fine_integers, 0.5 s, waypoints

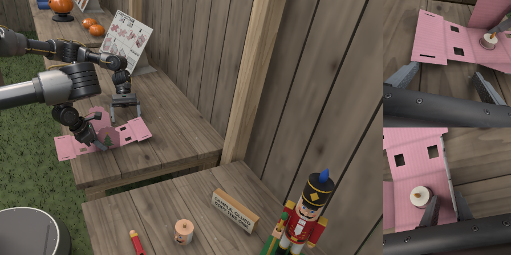R 477 6 17, 57 12 -81, 22 -98 1, 31. L 584 179 19, 3 -81 -58, -100 -1 -4, 105. Base. Camera 513 -1007 819, 25 78 -57, 97 -24 10
47660,597,1702,-29173,-3293,-9353,3089,58447,17930,1883,16464,-16740,8939,10516,0,0,0

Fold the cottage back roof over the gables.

47742,575,1016,-29327,-3365,-9233,3103,55999,17018,4005,14960,-20199,10545,10516,-1,1,4
